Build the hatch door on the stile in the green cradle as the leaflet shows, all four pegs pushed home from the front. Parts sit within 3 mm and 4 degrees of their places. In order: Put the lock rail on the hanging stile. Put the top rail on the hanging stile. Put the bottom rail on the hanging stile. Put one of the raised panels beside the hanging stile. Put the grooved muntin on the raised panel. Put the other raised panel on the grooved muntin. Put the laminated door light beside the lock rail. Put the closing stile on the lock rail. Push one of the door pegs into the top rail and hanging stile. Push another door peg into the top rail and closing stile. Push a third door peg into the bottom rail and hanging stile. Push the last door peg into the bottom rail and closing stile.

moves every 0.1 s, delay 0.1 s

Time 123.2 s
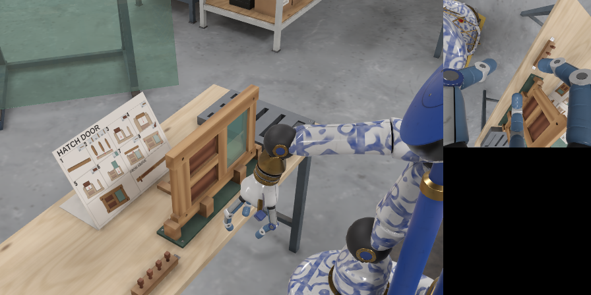C539 R513739462473596497420480557063t500460647i535520647m466520647e611676453

B483521499
B485519500
B487516500
B489513500
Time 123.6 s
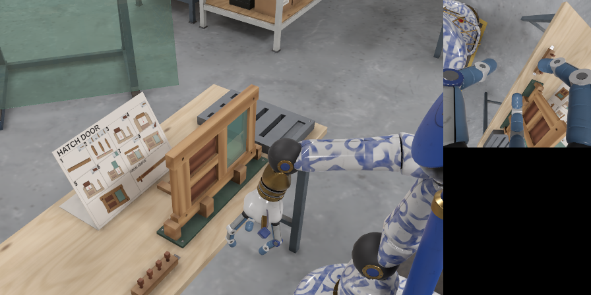C539 R514739451474596497420480557063t500460647i535520647m466520647e612676443

B491510500
B493508500
B495506500
hold
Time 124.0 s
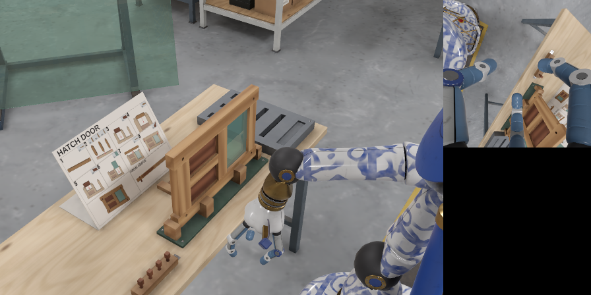C539 R514739446474596497421480557063t500460647i535520647m466520647e613677438

hold
hold
hold
R501501501t500501500m501500500
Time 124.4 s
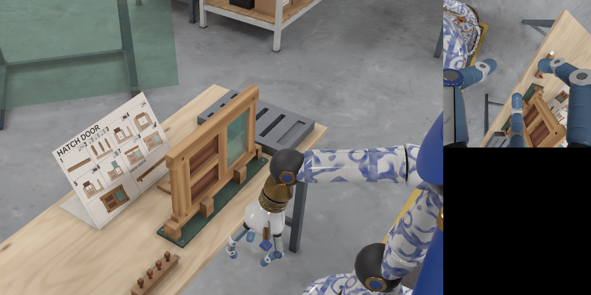C539 R514739446474596497420480557063t500460647i535520647m466520647e613677438

R497506506500503501500t500507500i495497500m506497500
R492512513499507502500t500512500i490494500m510494500
R484520521498511503500t500513500i490494500m511494500
R478526529498514504500t500506500i489494500m510494500
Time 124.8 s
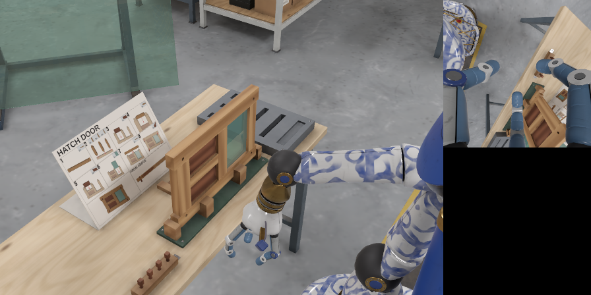C539 R511743449472596498425479563048t500469647i529517647m472516647e609676439

R474531533498517504500t500506500i495497500m505497500
R473533534498518504500i495497500m503498500
R473533535497517503500t500506498i495497498m506497498
R473533535497516502500t500501500i498499500m501499500
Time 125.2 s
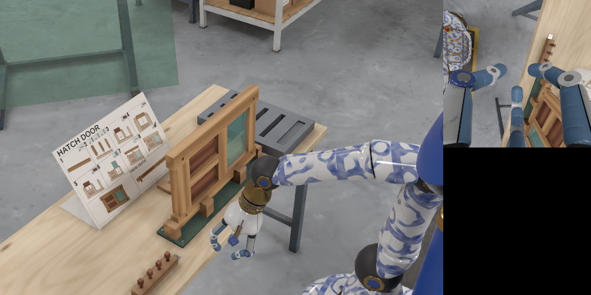C539 R500756463468595502443479579031t500477647i521512647m479512647e594673445

R473534535498516501500
R473535534498516500500
R473535534498516499500
R473535534498515498500
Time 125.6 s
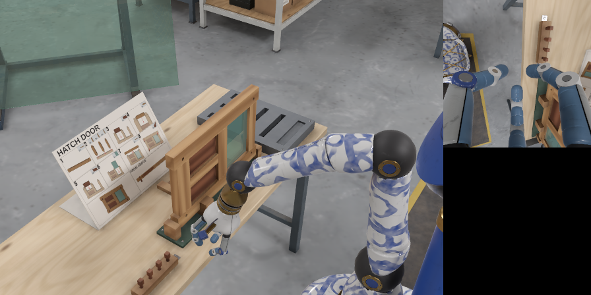C539 R487770477470595505463484591029t500477647i520512647m480511647e575675456

R473535534498515496500
R473535534498514495500
R472536533497514495500
R473536533497513494500
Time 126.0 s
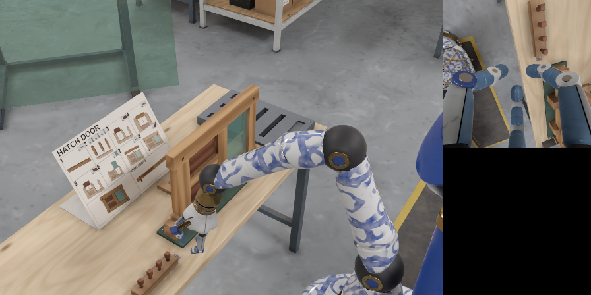C539 R476785491478597506482490598029t500477647i520512647m480511647e554684468

R473537533497512492500
R473537532497512491500
R475535530496511492500
R478532527496510492500
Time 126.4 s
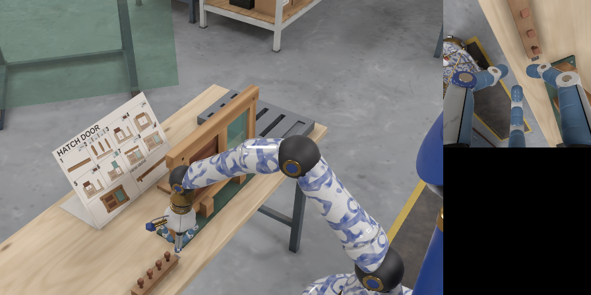C539 R464800504492600503499497600029t500477647i520512647m480511647e535702478

R484524521498507494500
R489516512499504497500
R496507506500502499500
R500502503500501500500
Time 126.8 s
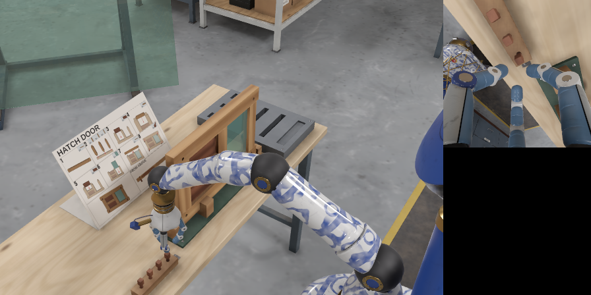C539 R458809512501600499508501600029t500477647i520512647m480511647e526715482

hold
hold
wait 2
R500500501
hold
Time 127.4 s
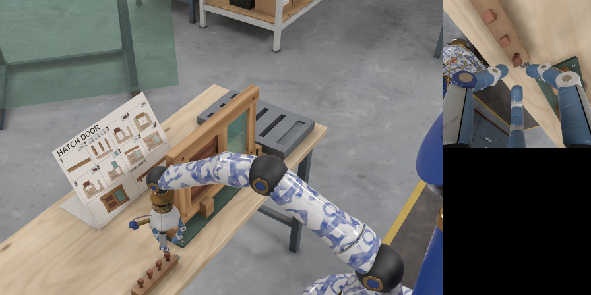C539 R458809512501600499508500600029t500477647i520512647m480511647e526715482

R501501501
hold
hold
R501506500
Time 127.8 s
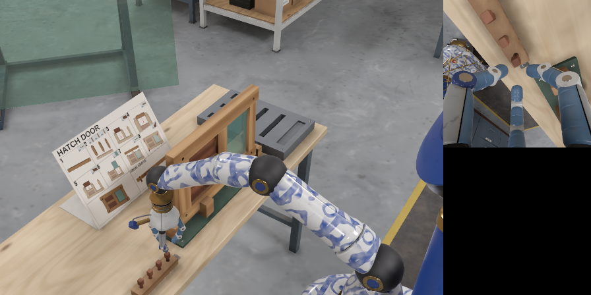C539 R457809512501600499508500600029t500477647i520512647m480511647e526715482

R501513499
R501520499
R500523499500500501500
R501520499
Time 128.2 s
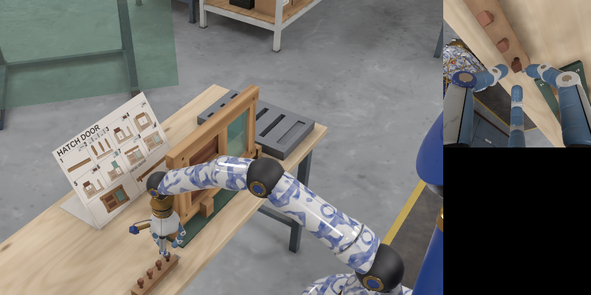C539 R457817512501600499508501600029t500477647i520512647m480511647e524719483

R501514500t500504500i497498500m503499500
R501508500t500506500i496497500m505498500
R501504501t500506500i495497500m505497500
Rt500506500i495497500m505497500
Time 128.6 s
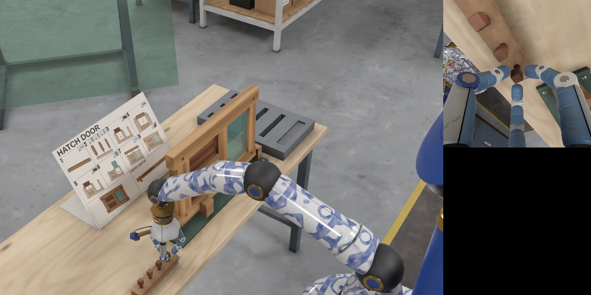C539 R457821512500600499508501600021t500482647i516509647m484509647e524721483

R502502500t500505500i495497500m505497500
Rt500504498i496498498m504498498
R501502500t500508496i491495495m510494494
Rt500512493i486492491m516490490
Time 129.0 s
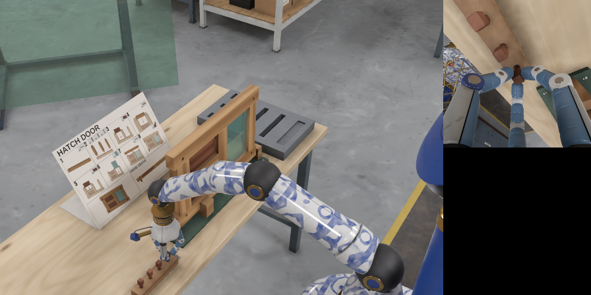C539 R457821512500600499508501600013t500486646i512507646m487508647e523721483

Rt500512493i485492491m516490490
R501501500t500509495i489494494m512491493
hold
Ri490495495
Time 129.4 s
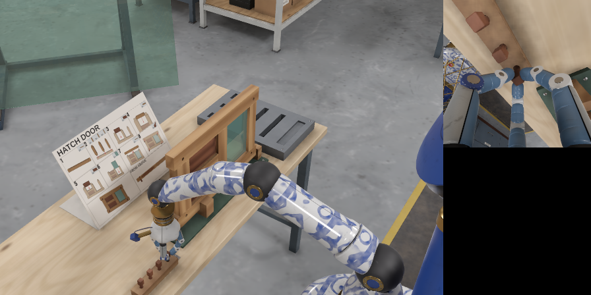C539 R457822512500600499508501600011t500487646i511506645m487508646e523721483

hold
R502499500
R502492500
R502482500
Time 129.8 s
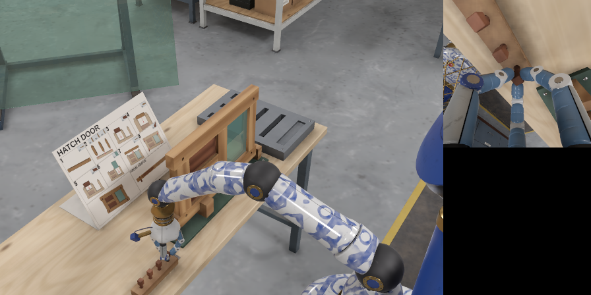C539 R457820512500600499508501600011t500487646i512506645m487508646e524720483

R504471500501501502500
R508465500502501504500
R520469500507500510500
R532479500512500517500
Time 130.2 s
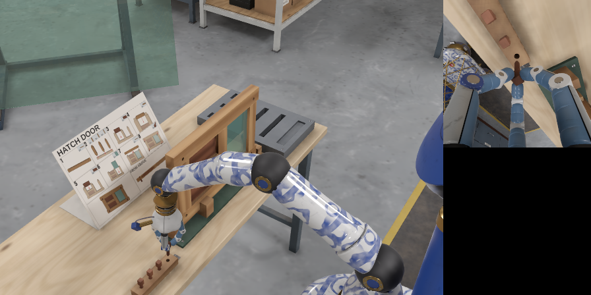C539 R460808512493600505509496600011t500487646i512506645m487508646e531707480

R541487502515500521500t500510496i489495494m513490492
R544494507515500521500t500511495i487494493m514489491
R544501518514500520500t500510495i489496494m513490492
R543504529513500519500t500509495i490496495m512490492
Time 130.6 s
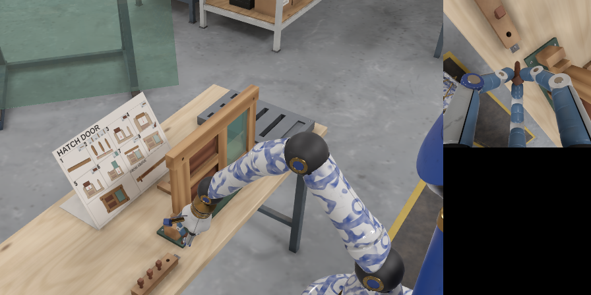C539 R477804516463589525513478597011t500487646i511506645m487508646e548689473

R541506537512500516500
R538507540510500514500t500510495i490495494m513490491e516501523
R535509542509500512500i491496495m512490492
R533510543508500511500i490496495m513490492
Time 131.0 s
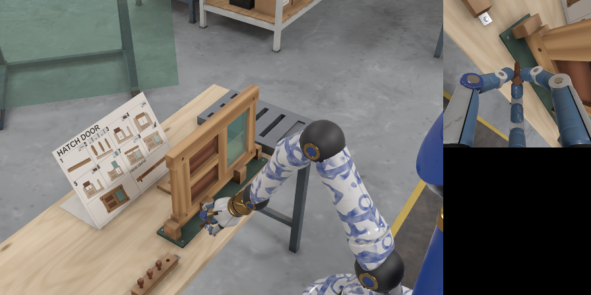C539 R492806533445575538519467593011t500486646i511506645m487507646e556689483

R532509544508500511500i491496495m512490492
R532509545508500511500t500511495i489495494m514489491
R532509545508500511500t500512494i488494493m516488490
R532510544508500511500t500514493i486493492m518488488
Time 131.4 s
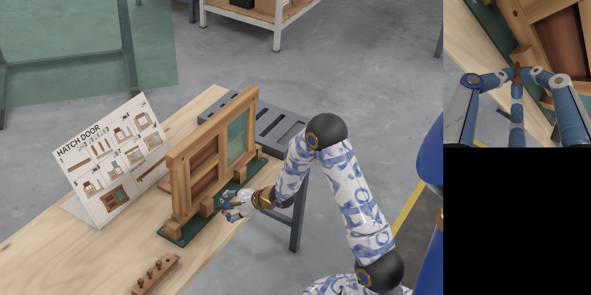C539 R504809552435560545525461588011t500486646i511506645m487507646e561696499

R533510544508500511500
R532510544508500511500e517528534
R532509544508500512500m517487488e517530532
R532510544508500511500
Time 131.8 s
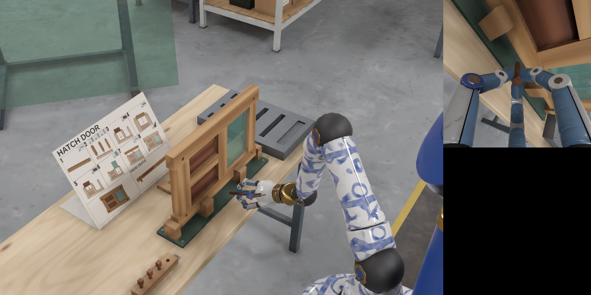C539 R517812571426543551532456584010t500487646i510506645m487507646e569709514

R532510544508500511500
R532510544508500511500
R531510544508500511500
R531510544508500511500
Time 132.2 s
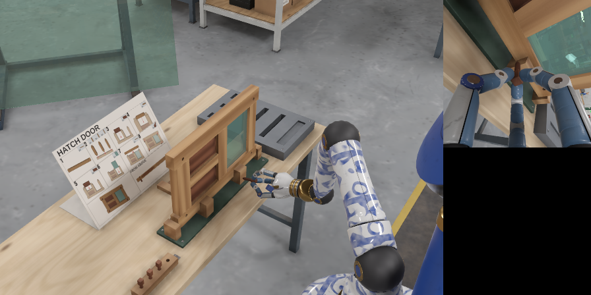C539 R530816590420525555539452579010t500487646i510506645m487507646e580725526

R531510544508501511500
R530509544508501511500
R523509543507501510500t499514493i488493493
R515508539506501508500
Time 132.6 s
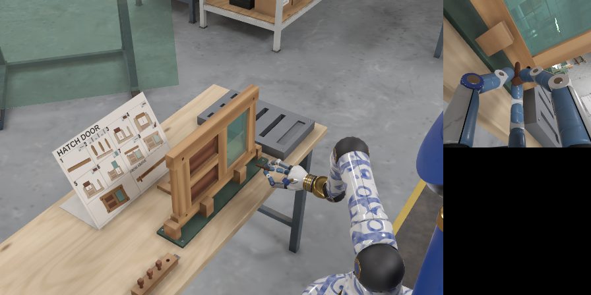C539 R541819609418507556546451574010t500487646i510506645m487507646e590745532

R504505528504501505500
R496502517
R494500508500501501500
Rt499512494i491494495m515488490
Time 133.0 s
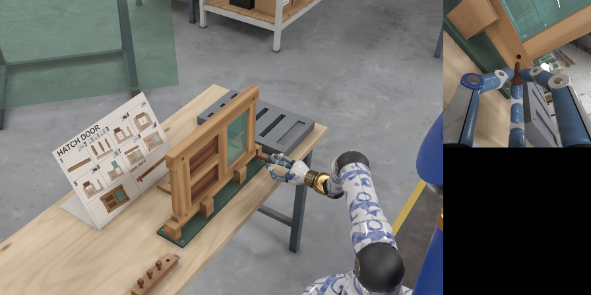C539 R541820617418501557549450572010t500487646i510506645m487507646e591755533

R500501501t499510495i495496497m512489492
Rt499510495
R500501502t499510495
R496500504t499511495
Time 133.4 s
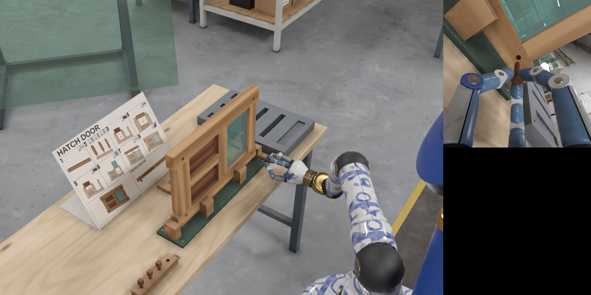C539 R541820617418501557549451572011t500486646i511506645m487507646e591755533

R492500507
R491501508
R492501508500501500500
R493500506
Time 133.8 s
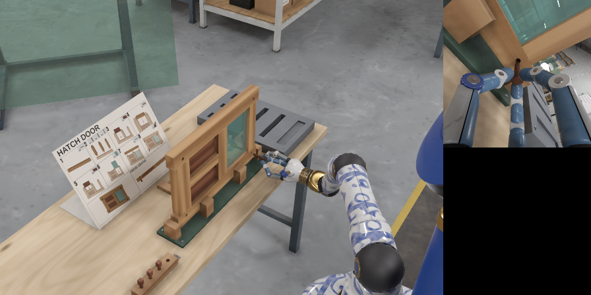C539 R537819620418501557550451571011t500486646i511506645m487507646e589757533

R494501505
R494501506
R493501506
R492501507
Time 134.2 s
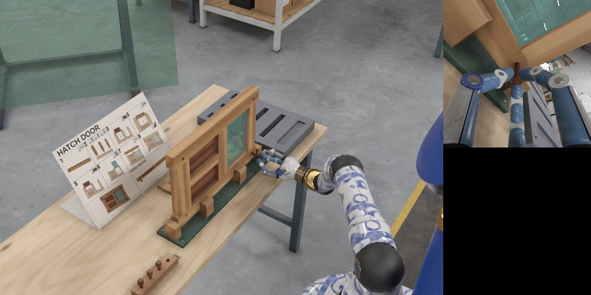C539 R534819622418501558550450571011t500486646i511506645m487507646e587758533

R492501507
R492501507
R492501507t499511494i495497497
R493501506
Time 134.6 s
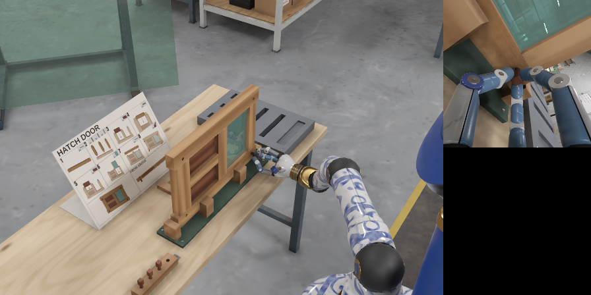C539 R530819625418501558550450571011t500486646i511506645m487507646e585761533

R495501505
R498501503
Rt499513494i493496497m514488491
Rt499514493i491495496m516487489
Rt499515492i489493494m517485488
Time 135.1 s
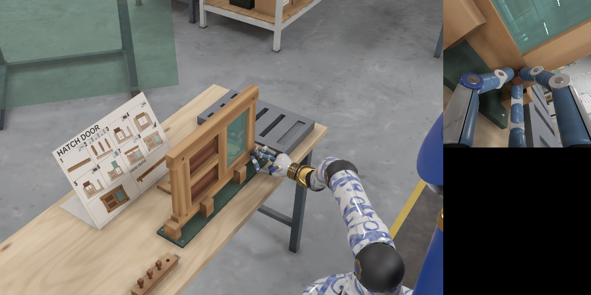C539 R529819626418501558550450571010t500486646i511506645m487507646e584762533

R501501501t499515492
Rt499515492
Rt499515492
hold
R501501501
hold
Rt499515492i490494495
hold
Rt499514492i491494495m517487488
Rt499507497i496497498m508493495
R500501502t500499500i500500499m500500501
Ri501501500m499500500
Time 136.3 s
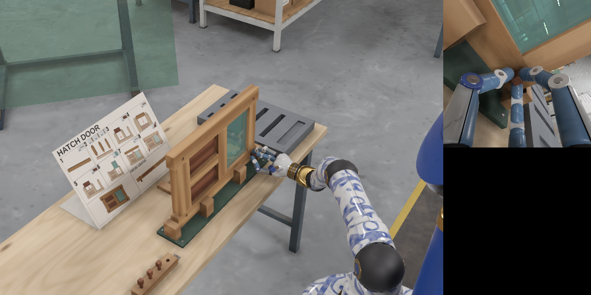C539 R529819626418501558550450571012t500485646i511506645m487507646e584762533

Rt500499500i501501500m499501500
Rt500498499i502501500m498500499
Rt500497499i503502500m497501499
Rt500497500i503502500m497501500
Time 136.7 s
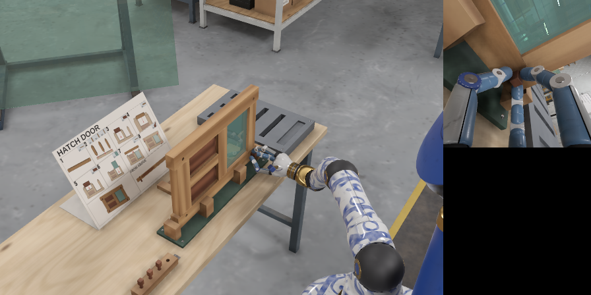C539 R528819626418501558550450571017t500483646i513507645m485508646e584762533

Ri503502500
R501501500t500498501i503502501
Ri503502501
hold
R501501501t500499500i502501501m499501501
hold
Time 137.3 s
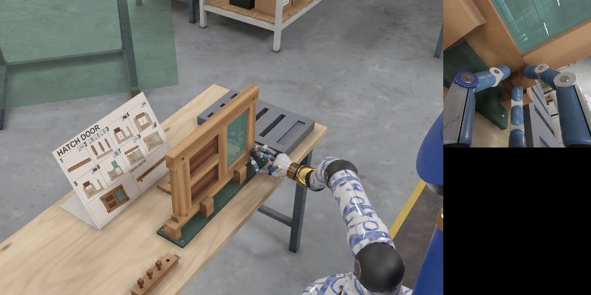C539 R528819626418501558550450571024t500480646i517510646m483510646e584762533

R506501497
R513501492t500499500m499501500
R517499482499500498500t500498500i502501500m498501500
R516498469497499496500
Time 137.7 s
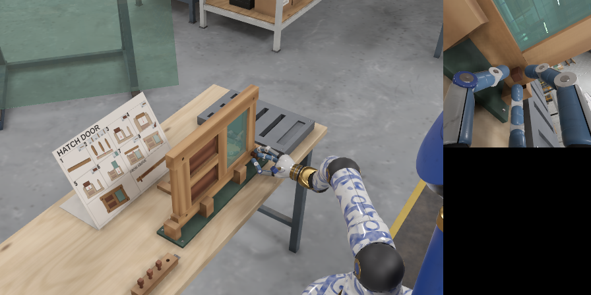C539 R532819622419502558550450571026t500478646i518510647m481511647e586757533

R505495459495499494500
R489493455493500492500
R477492453492500490500
R473492452492499489500
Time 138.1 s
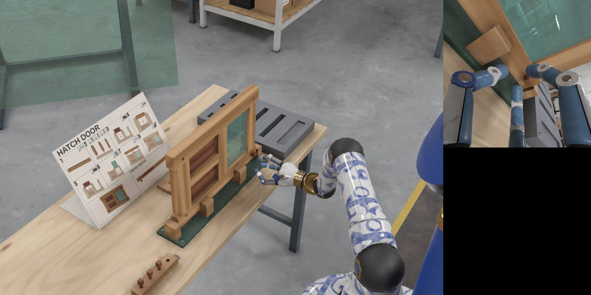C539 R529817603420517558544452575029t500477646i520511647m480511647e582735530

R473492452492499489500
R473492452492499489500
R472492452492499489500
R472492452492499489500
